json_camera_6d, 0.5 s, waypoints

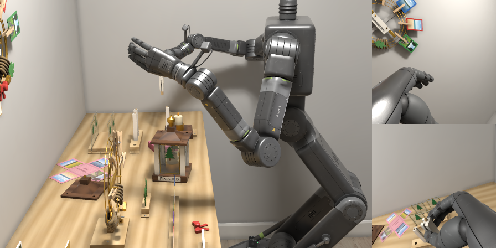R -108 -237 2143, -26 77 -58, -94 -6 33, 11, tips 16 32 124, 24 57 126, 7 59 125, -10 43 56, -22 41 51. L -109 -238 1533, -36 -45 82, 85 20 49, 96, tips 15 12 123, 21 -106 124, 4 -106 125, -13 -107 122, -28 -104 102. Base. Camera 752, -2 -95 -32
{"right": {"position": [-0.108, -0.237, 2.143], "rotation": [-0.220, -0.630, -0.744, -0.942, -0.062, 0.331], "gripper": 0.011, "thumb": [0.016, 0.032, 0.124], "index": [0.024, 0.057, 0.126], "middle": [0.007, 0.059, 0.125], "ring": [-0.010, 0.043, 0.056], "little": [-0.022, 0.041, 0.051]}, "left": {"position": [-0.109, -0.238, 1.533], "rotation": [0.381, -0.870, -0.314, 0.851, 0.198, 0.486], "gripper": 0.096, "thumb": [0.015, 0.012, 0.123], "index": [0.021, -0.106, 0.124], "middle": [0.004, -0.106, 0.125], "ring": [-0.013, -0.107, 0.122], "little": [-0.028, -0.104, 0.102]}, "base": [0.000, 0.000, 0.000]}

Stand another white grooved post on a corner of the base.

{"right": {"position": [-0.085, -0.133, 2.221], "rotation": [-0.088, -0.625, -0.776, -0.995, 0.026, 0.091], "gripper": 0.000, "thumb": [0.018, 0.049, 0.118], "index": [0.022, 0.048, 0.122], "middle": [0.006, 0.051, 0.122], "ring": [-0.011, 0.042, 0.056], "little": [-0.021, 0.041, 0.052]}, "left": {"position": [-0.109, -0.238, 1.533], "rotation": [0.381, -0.870, -0.314, 0.851, 0.198, 0.486], "gripper": 0.096, "thumb": [0.015, 0.012, 0.123], "index": [0.021, -0.106, 0.124], "middle": [0.004, -0.106, 0.125], "ring": [-0.013, -0.107, 0.122], "little": [-0.028, -0.104, 0.102]}, "base": [0.000, 0.000, 0.000]}
